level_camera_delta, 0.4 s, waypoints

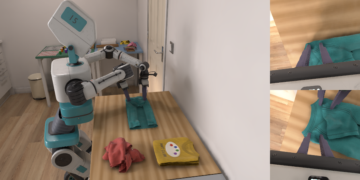R -69 776 1481, 24 96 13, 31 5 -95, 32. L 60 778 1496, 1 100 0, 12 0 -99, 32. Base. Camera 795, -1 43 90, 100 2 0

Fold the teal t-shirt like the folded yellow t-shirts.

R502503497500500500490 L500504497501500500489 B500500500
